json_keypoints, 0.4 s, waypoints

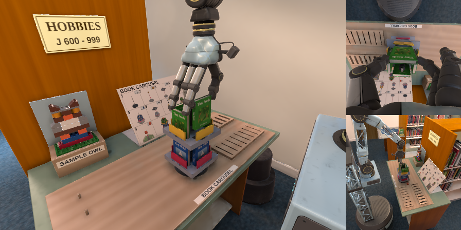R 456 18 313, -1 -1 -100, 14 99 -1, 70, tips 0 -48 176, 30 100 175, 0 45 178, -30 99 175. Camera 183 450 499, 62 -66 -43, -74 -67 -5
{"arm": {"points": [457.0, 18.9, 432.9, 449.7, -26.2, 313.3, 462.6, 62.4, 312.6], "thumb": [0.0, -48.2, 175.5], "index": [30.3, 99.6, 174.7], "middle": [0.0, 44.6, 177.8], "ring": [-30.3, 99.0, 175.1]}}

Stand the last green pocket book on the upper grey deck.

{"arm": {"points": [455.5, 17.6, 422.5, 450.2, -19.3, 302.4, 463.0, 54.4, 302.5], "thumb": [0.0, -26.0, 171.6], "index": [30.3, 99.4, 174.8], "middle": [0.0, 13.4, 170.8], "ring": [-30.3, 98.8, 175.2]}}
